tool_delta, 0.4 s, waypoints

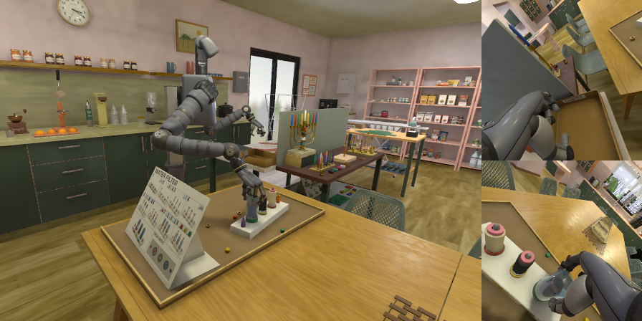R 65 454 1020, -1 100 0, 88 1 -47, 52, tips 15 13 125, 24 80 126, 6 80 126, -10 40 66, -21 39 60. L 136 343 1908, 0 100 0, -92 0 38, 28, tips 16 -17 107, 16 -77 108, 6 -44 74, -10 -41 66, -21 -39 59. Base. Camera 1361, 1 27 96, 100 -3 0

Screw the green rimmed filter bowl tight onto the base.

R500501499500501504482t500506499i500497500m500494499r500500500l500500500 L500500500500500500499t500500500i500501500m500500500r500500499l500500500
